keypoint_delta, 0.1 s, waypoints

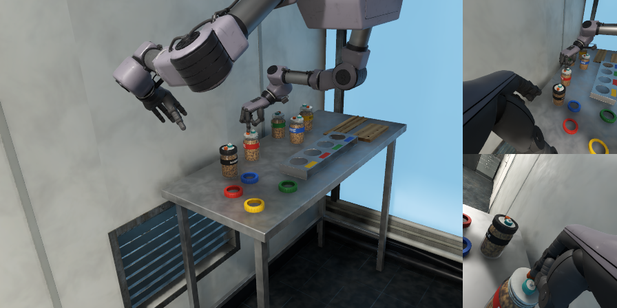R 32 555 1535, -27 95 -14, -91 -30 -29, 0, tips 21 44 80, 20 48 125, 5 43 74, -11 40 66, -27 37 59. L -170 366 1127, 49 87 7, 15 0 -99, 96, tips 15 12 123, 26 -105 124, 5 -106 125, -16 -106 122, -40 -102 103. Base. Camera 687, -3 39 92, 100 7 0

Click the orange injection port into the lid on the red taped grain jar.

R494493501508501500508502500t500501500i500499500m500500500r500499501l500500500 L502500498500500499500501499t500500500 B500500500
